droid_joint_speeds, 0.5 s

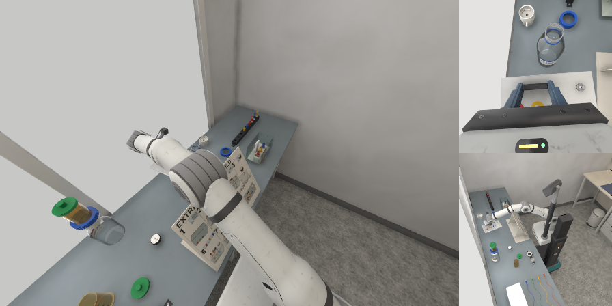R joints -81 56 57 -31 60 86, 275 718 180, 47 9 -88, 17 -99 -1, 50. Torso joints 523. Base. Head 33 46. Camera -9 194 755, 59 37 -72, 54 -84 0

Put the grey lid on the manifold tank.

[0.29, -0.25, 0.14, 0.14, -0.25, -0.80, 0.64, 0.000, 0.000, 0.000, 0.000, 0.00, 0.00]
